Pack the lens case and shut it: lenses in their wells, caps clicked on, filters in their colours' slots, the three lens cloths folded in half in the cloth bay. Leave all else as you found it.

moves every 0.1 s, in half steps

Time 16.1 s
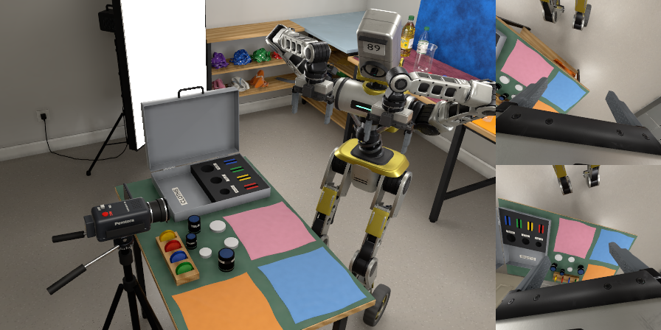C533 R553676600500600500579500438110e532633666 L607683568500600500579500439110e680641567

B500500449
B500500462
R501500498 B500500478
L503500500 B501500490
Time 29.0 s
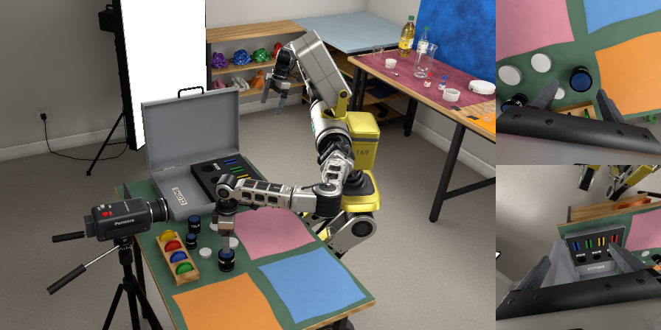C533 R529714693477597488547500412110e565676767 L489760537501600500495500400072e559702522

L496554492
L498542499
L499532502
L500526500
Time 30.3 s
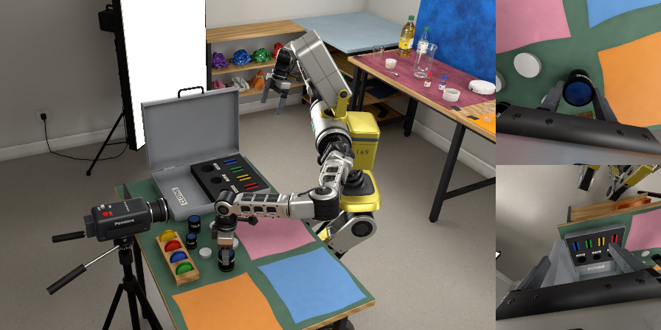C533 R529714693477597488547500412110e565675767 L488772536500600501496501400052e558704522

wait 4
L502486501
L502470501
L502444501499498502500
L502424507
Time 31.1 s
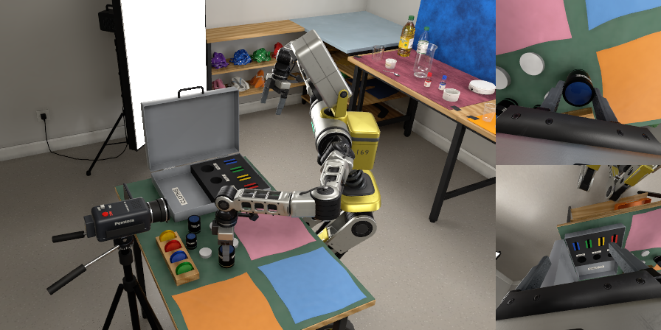C533 R529714693477597488547500412110e565675767 L489765536500600500497500400052e559704521

L501416526
L497424548498502499500
L490452573498504499500e472468514
L485478589500506500500
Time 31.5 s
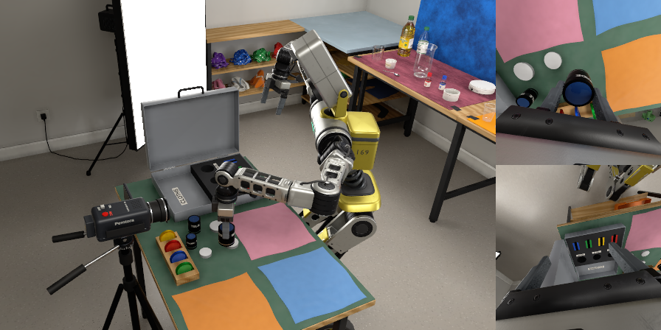C533 R529714693477597488547500412110e565676767 L488750546500600499495499400052e556699523

L484494598
L484500601501504498500
L483500602500506500500
L484500601502506501500e447472538
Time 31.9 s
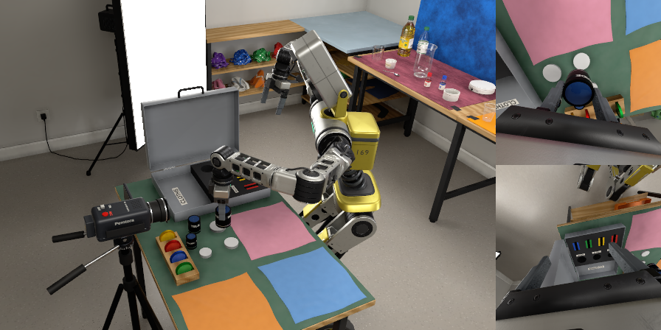C533 R529714693477597488547500412110e565676767 L484750567500600499492499400052e545694529

L484500601502506501500
L484500601
L484500601500504500500
L483500600500506500500
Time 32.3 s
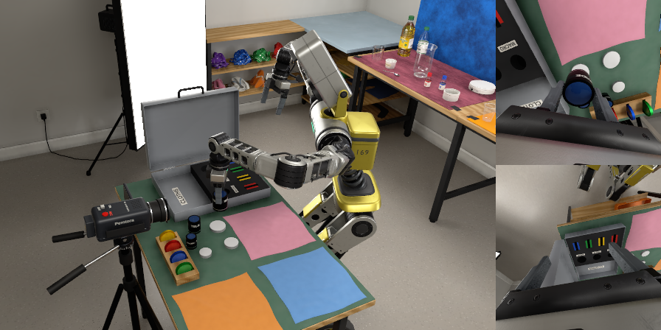C533 R529714693477597488547500412110e565676767 L481750590500600499488499401052e532689540

L483500600500506500500e446484565
L483500600502506501500e450484570
L484500601e453488572
L484500601502504501500e455494576
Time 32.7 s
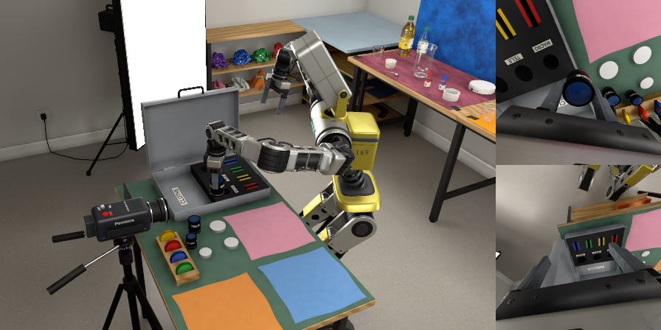C533 R529714693477597488547500412110e565676767 L477750611500600499484499401052e521686555

L483500600500506500500e459498582
L483500600500506500500e463500585
L484498601500506500500e469502587
L485500599e474506591
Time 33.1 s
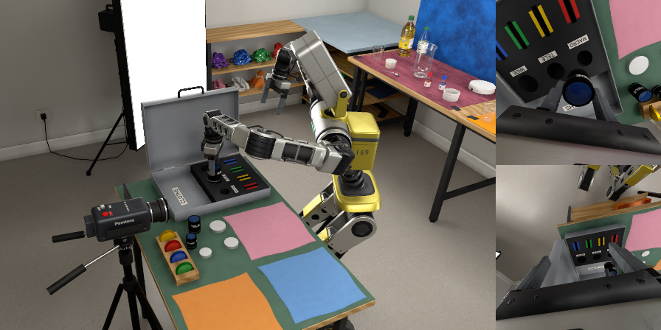C533 R529714693477597488547500412110e565676767 L474751634500600499480499402052e513686574

L483500600502504501500e480508593
L481502598502506501500
L479512592
L477520580500502500500
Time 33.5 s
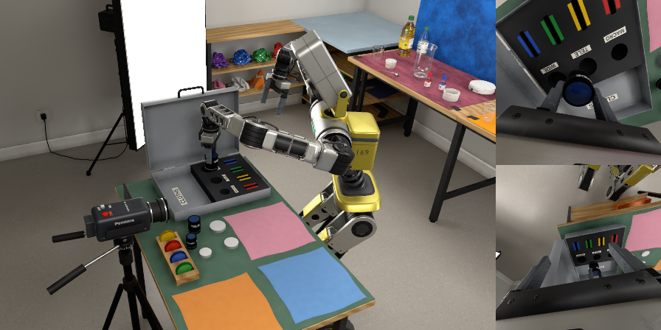C533 R529714693477597488547500412110e565676767 L470752655500600499477499403052e509690595

L479524562
L482524544
L483520530
L486516522
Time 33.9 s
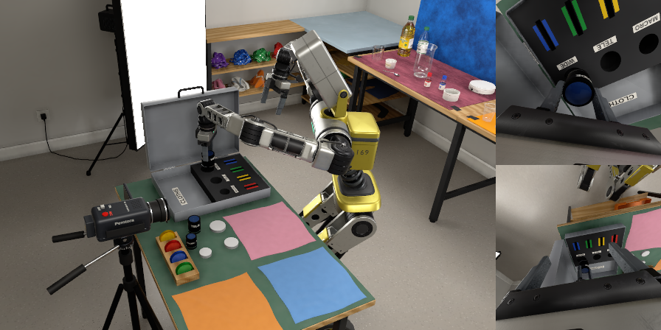C533 R529714693477597488547500412110e565676767 L466757666500600499476500403052e509696609

L493508512
L498502503
hold
hold
hold
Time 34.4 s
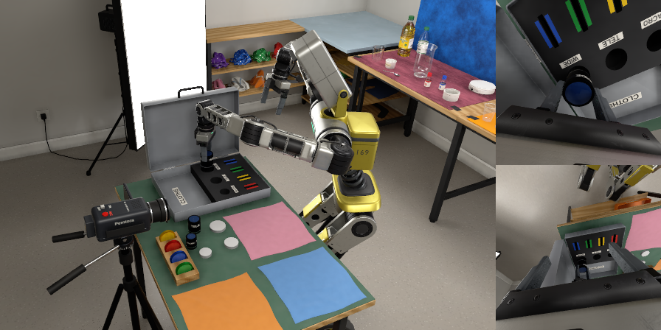C533 R529714693477597488547500412110e565676767 L465758667500600500476500403052e510698612

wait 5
L503508500
L503520500
L503528500
L500530500
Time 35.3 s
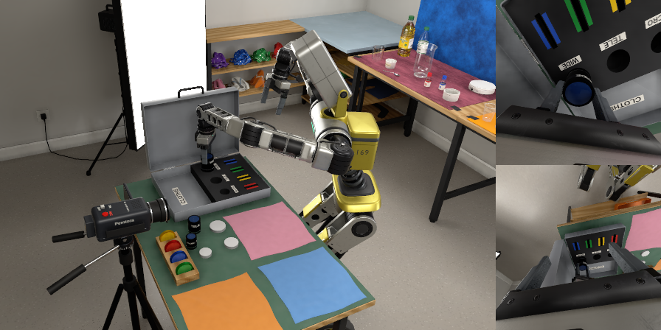C533 R529714693477597488547500412110e565676767 L465762667500600500477500403052e509699611

L500530500
L500530500
L502526501
L502522501
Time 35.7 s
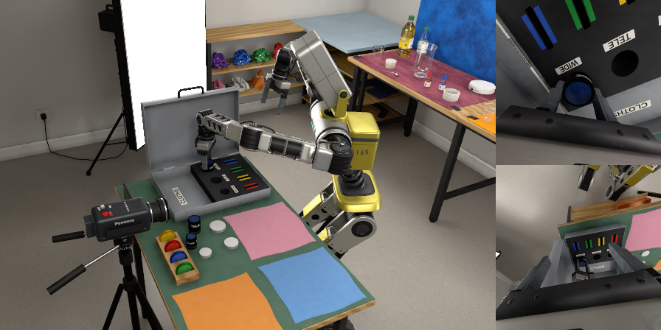C533 R529714693477597488547500412110e565676767 L465769667500600499477499403052e509703611

L500514500
L500516500
hold
hold
L502508501500502500514
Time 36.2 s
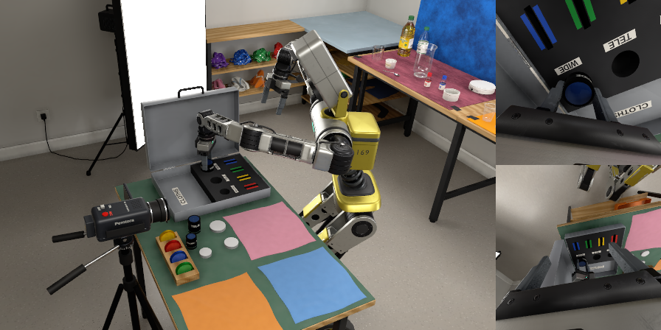C533 R529714693477597488547500412110e565676767 L465769667500600500477500403052e509703611

L502502501
hold
L500494500
hold
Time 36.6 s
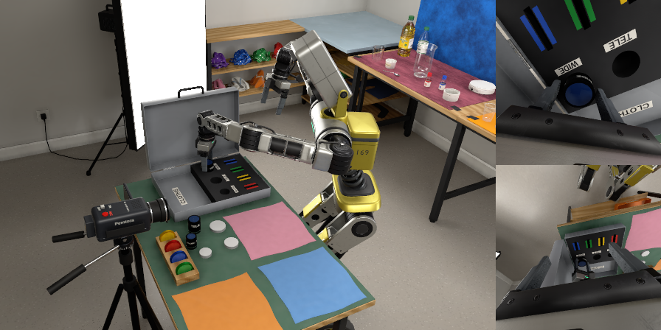C533 R529714693477597488547500412110e565676767 L465769667500600500476500403066e509703611

hold
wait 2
L500488500
L498474499
L498460499
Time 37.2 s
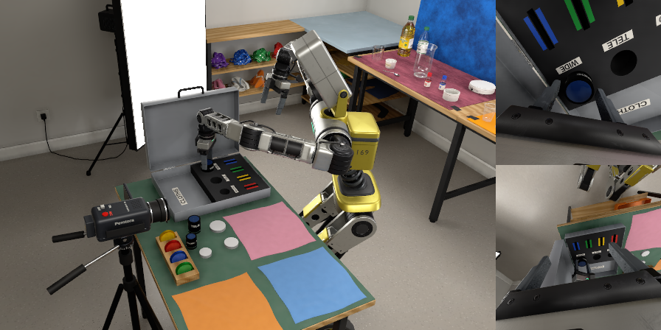C533 R529714693477597488547500412110e565676767 L465766667500600500476500403066e509701611

L499452492500498500500
L497450468500496500500
L496456439500494500500
L493476417500494500500e496468422
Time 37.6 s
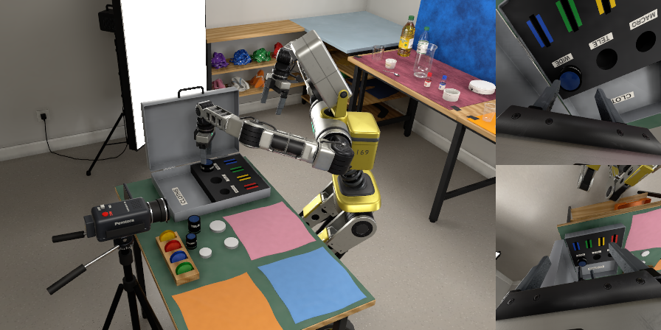C533 R529714693477597487547500412110e565676767 L464756660499600500478500402066e509695603

L494494405500492500500
L495502401498492499500
L493504400498492499500
L492504401500492500500
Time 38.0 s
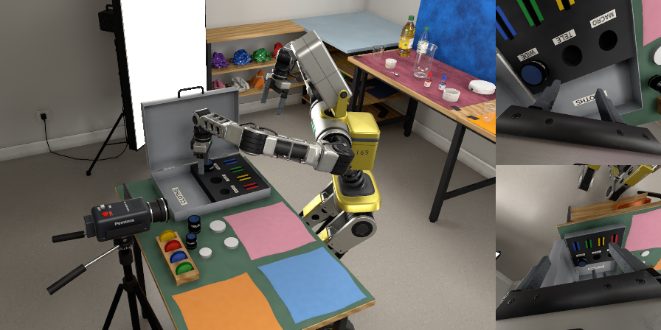C533 R529714693477597487547499412110e565676767 L463755639500600500484499401066e509691584

L492504401501490498500
L493502402501490498500
L493502402498492499500e522496434
L492504401498492499500e524496438
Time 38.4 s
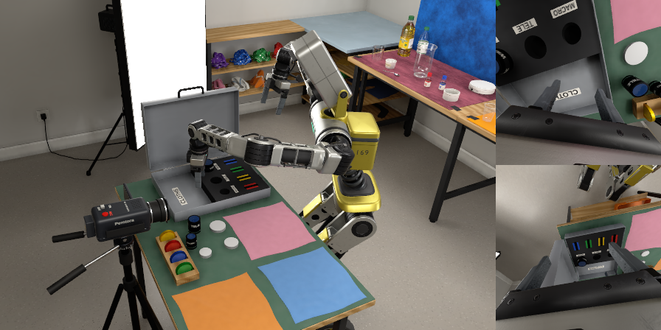C533 R529714693477597487547500412110e565676767 L461756618500600500491500400066e513691568

L492504401500492500500e524500441
L493504400500492500500
L493502402500492500497
L493508402498492499500
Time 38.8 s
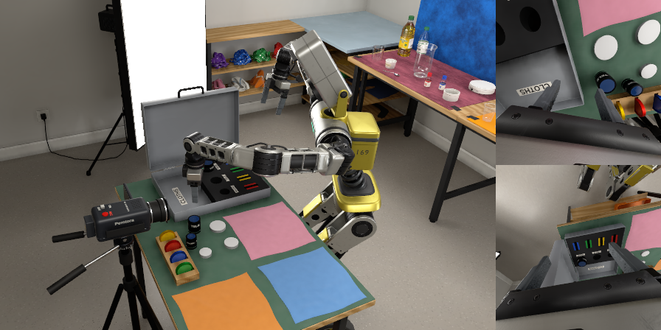C533 R529714693477597487547499412110e565676767 L460757596500600501497501400063e519692555

L494516408498492499500
L495538434500494500500
L494556461499496502500
L498556483
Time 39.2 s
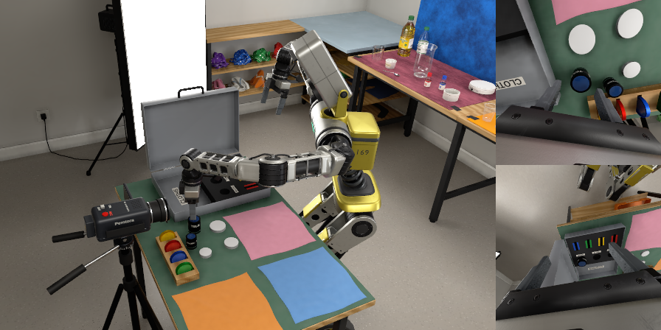C533 R529714693477597488547500412110e565676767 L459764581500600500502500400063e522697549

L499544494
L500534500
L500528500
L500516500
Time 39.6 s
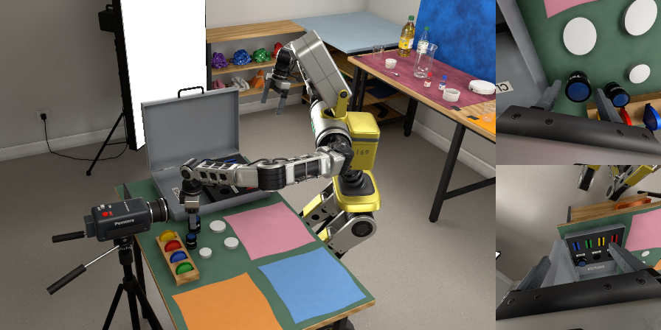C533 R529714693477597488547500412110e565676767 L458772580500600500502500400063e521701549

L500506500
hold
hold
hold
L502500501500500500460
